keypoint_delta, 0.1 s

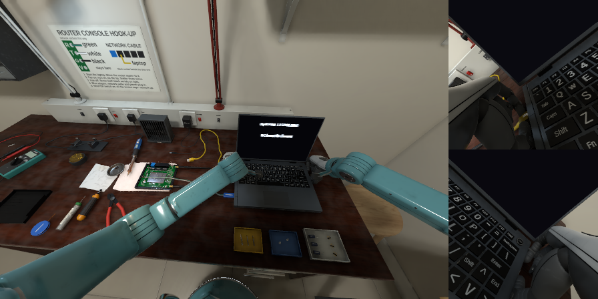R 353 528 350, 0 100 0, 9 0 100, 10, tips 16 27 107, 17 68 108, 6 35 76. L 27 531 373, -1 100 7, 11 7 -99, 0, tips 15 -35 106, 19 -58 109, 5 -41 64. Base. Head 3 47. Camera 1279, 0 73 69, 100 0 0

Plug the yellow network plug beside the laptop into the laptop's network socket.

R494500500501500495500500504t501500499i500500500m500500499 L509497497503500497501500506t505483490i503517488m500500500 B500500500 E499500
